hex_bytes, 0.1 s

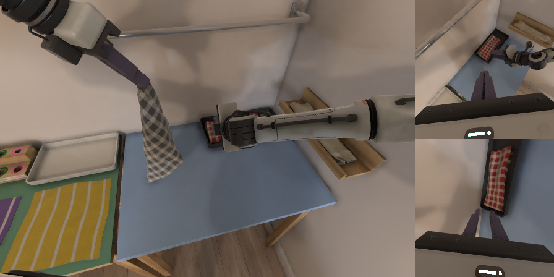R 38 445 467, -15 64 75, 15 77 -62, 30. L -142 208 352, 36 83 42, 83 -8 -55, 2. Base. Head 8 48. Camera 592, 0 74 67, 100 0 0

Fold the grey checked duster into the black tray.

800800800800800800C3F7F58007F17E67D97D9FFE800800800800800
